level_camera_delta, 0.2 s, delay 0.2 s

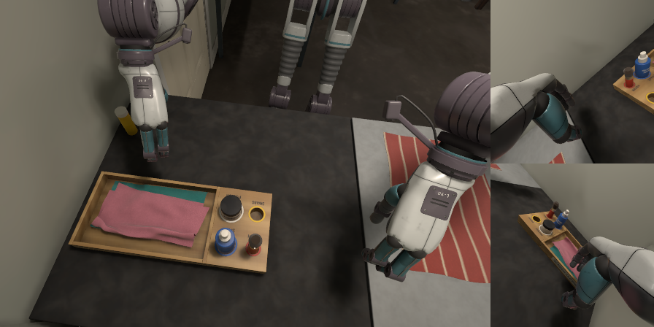R -183 498 348, -12 99 0, 16 2 -99, 65, tips 21 15 153, 30 101 155, 6 101 155. L 255 453 111, 1 100 0, 32 -1 95, 50, tips 21 -23 153, 30 -93 154, 6 -93 154. Base. Camera 625, 3 87 49, 100 -4 0

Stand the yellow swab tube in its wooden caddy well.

R422500566499532507501t500500500i500500500m500501500 L500499500500500500501t500500500i500500501m500500500 B500500500
